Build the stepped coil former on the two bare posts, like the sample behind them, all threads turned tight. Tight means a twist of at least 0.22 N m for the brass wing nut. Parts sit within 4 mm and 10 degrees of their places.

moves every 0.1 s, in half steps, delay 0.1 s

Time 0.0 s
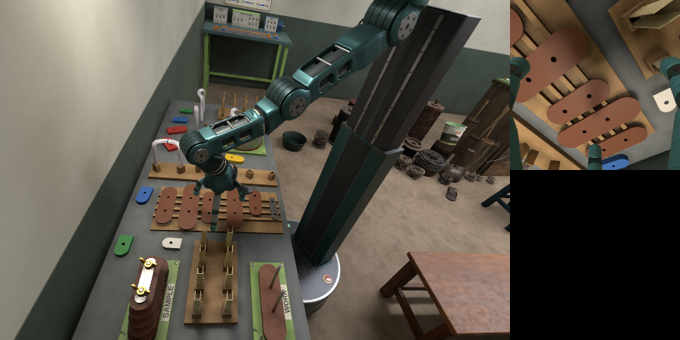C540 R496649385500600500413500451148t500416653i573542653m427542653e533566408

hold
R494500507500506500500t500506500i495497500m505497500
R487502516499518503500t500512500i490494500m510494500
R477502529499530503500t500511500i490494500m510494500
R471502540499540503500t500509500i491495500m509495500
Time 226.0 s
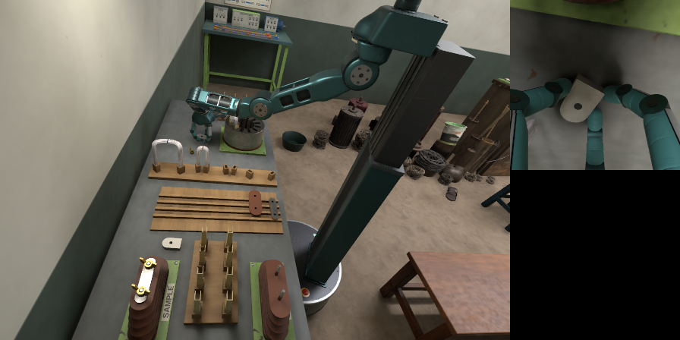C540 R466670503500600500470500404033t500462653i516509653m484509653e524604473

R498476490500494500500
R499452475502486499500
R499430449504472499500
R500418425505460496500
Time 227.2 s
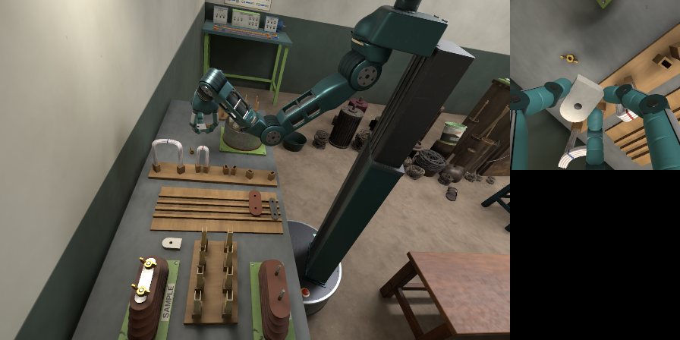C540 R473628457492599511545514412033t500462653i516509653m484509653e535616446

R535452392507460506500
R536458391507460506500
R538462390507460506500
R540466389505462507500
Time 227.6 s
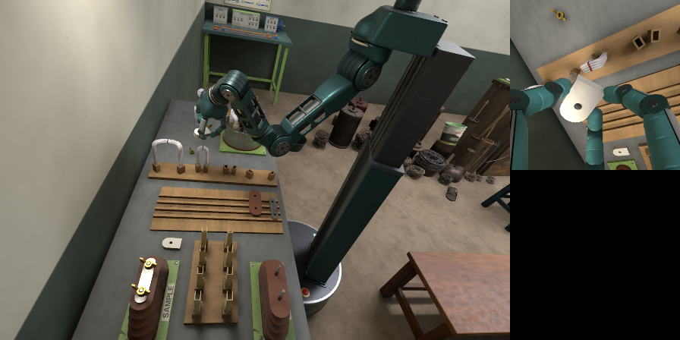C540 R480619434483598513568521430033t500462653i516509653m484509653e540617432

R544470388504464505500
R544476388503466503500
R546480389503468501500
R549484390503468501500
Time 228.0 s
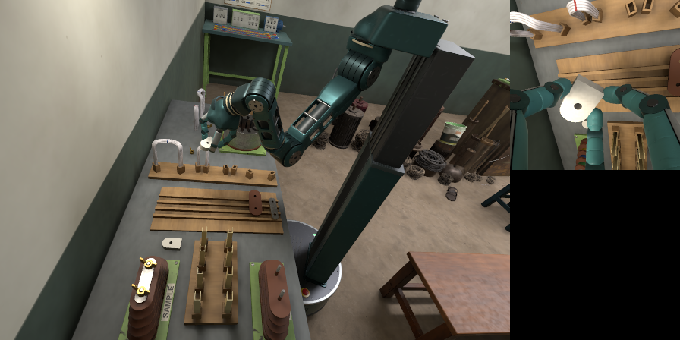C540 R490613409477597511583526451033t500462653i516509653m484509653e547616419

R552488391500470500500
R554492391499472498500
R555496390500474496500
R556500392500476494500
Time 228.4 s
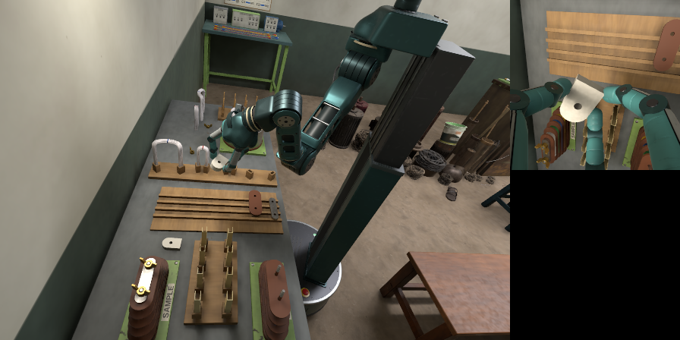C540 R502611386476597507592525470033t500462653i516509653m484509653e556613408

R557504394499476492500
R559510395498478490500
R562514396498480490500
R563520398497480488500
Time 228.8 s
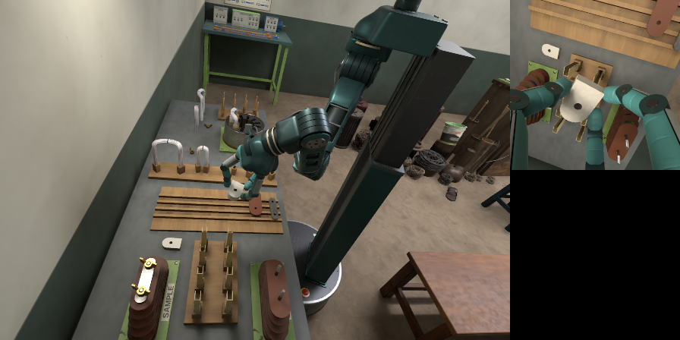C540 R515613363481598504597519485033t500462653i516509653m484509653e563608399

R562526402497482488500
R565534403499484487500
R563540404499484487500
R562546407497484488500
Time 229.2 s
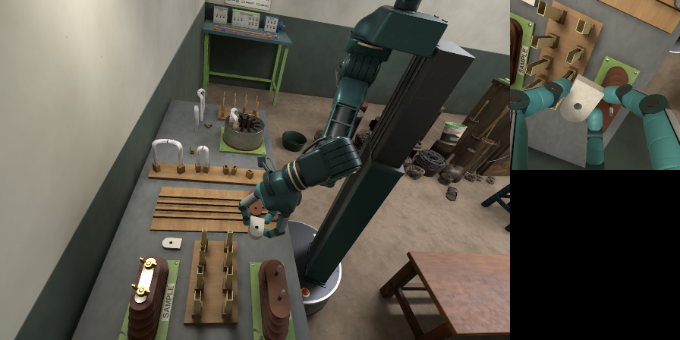C540 R529620342490599502599510498033t500462653i516509653m484509653e570602391

R563554410497484488500
R561554416497486488500
R547544434496490491500
R530532456497492493500
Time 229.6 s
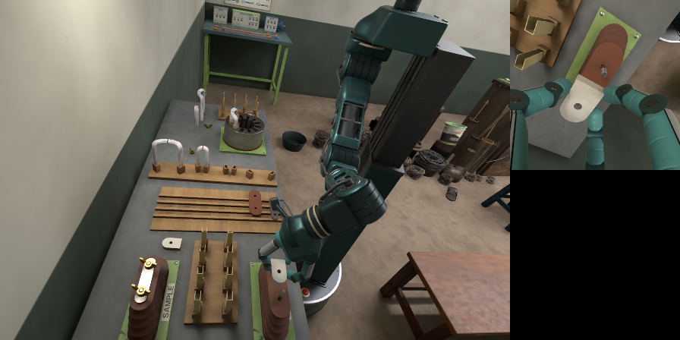C540 R542631324498600501600502508033t500462653i516509653m484509653e576595386

R515518477
hold
hold
hold
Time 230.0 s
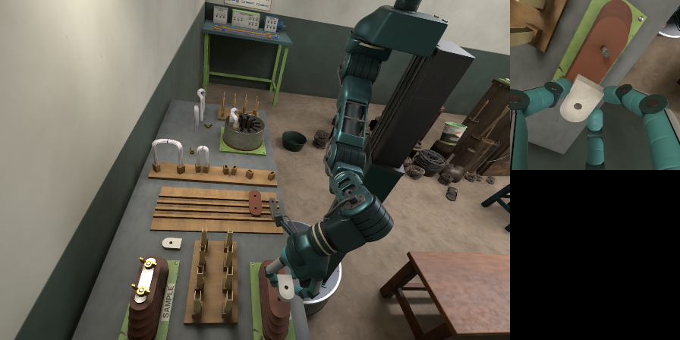C540 R544634321500600501600500510033t500462653i516509653m484509653e576594385

hold
hold
R498504501
R498508501497500499500
R501512502
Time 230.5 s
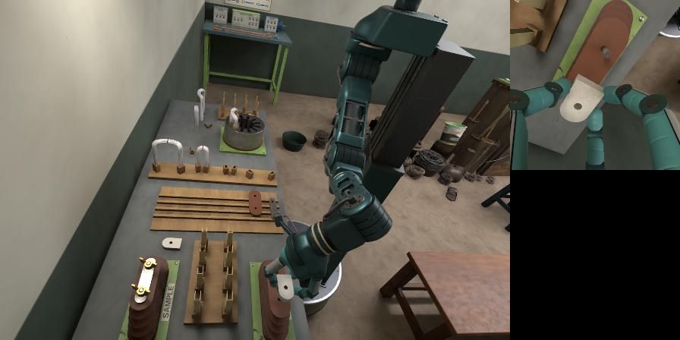C540 R544635321500600500600500510033t500462653i516509653m484509653e576594385

R500512500
R500510500
R500508500
hold
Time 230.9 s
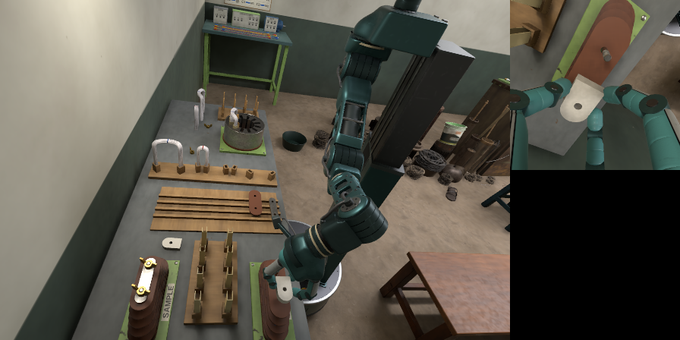C540 R544637321500600499600500510033t500462653i516509653m484509653e576596386

hold
R500500500
hold
R500502500
R500510500
R500518500
R500520500
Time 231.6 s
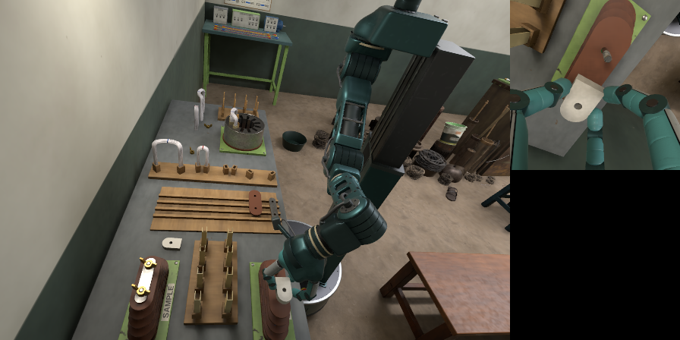C540 R544638321500600499600500510033t500462653i516509653m484509653e576596386

R500518500
R500514500
R500510500
R500506500
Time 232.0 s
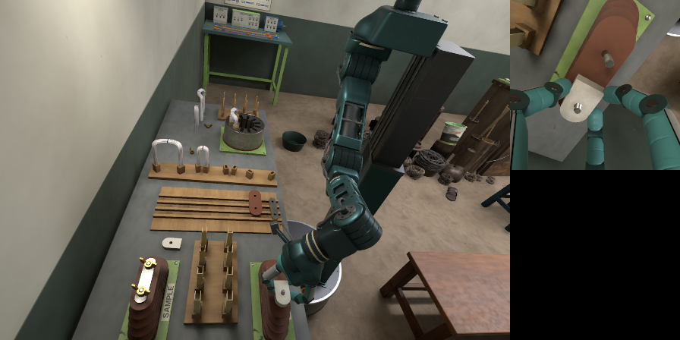C540 R544642321500600499600500510033t500462653i516509653m484509653e576597386

hold
hold
R501500497510502504500
R502498495516502509500
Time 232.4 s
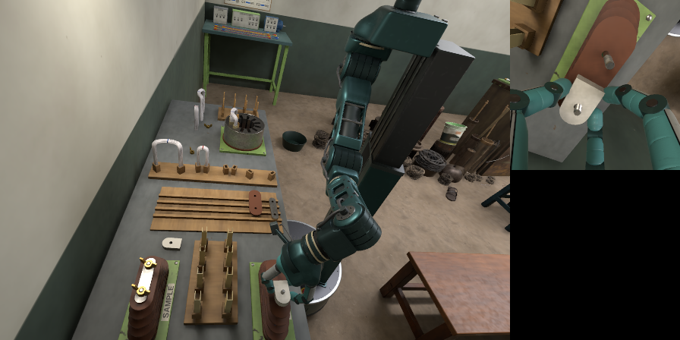C540 R544642321500600500600500510032t500462653i515509653m484509653e577595385

R501498497512502508500
hold
R498500501
R497500499
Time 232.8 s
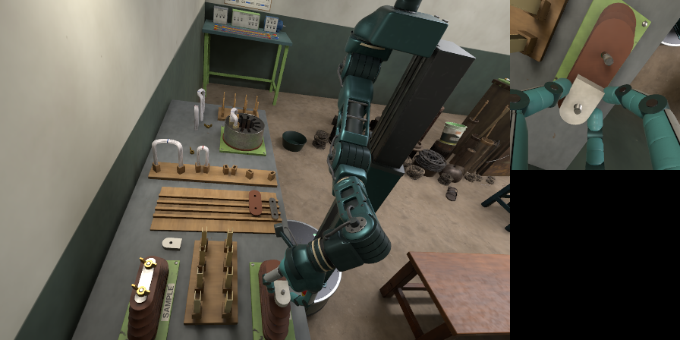C540 R544642321495600507600504508032t500462653i515509653m484509653e578591383

R501500497
R503500497
R504500499
R503500503
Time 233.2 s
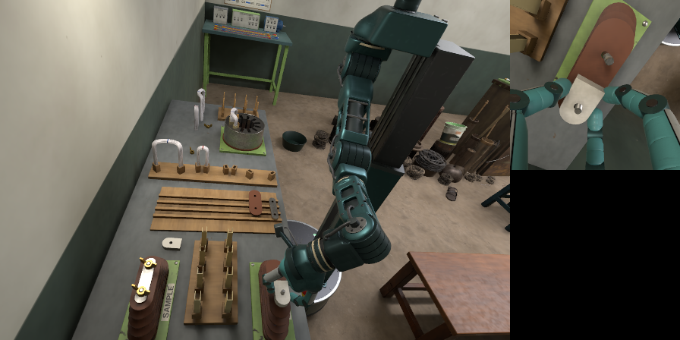C540 R544642321495600507600504508032t500462653i515509653m484509653e578590383

R501502504
R497502503
R497504499
R499506498
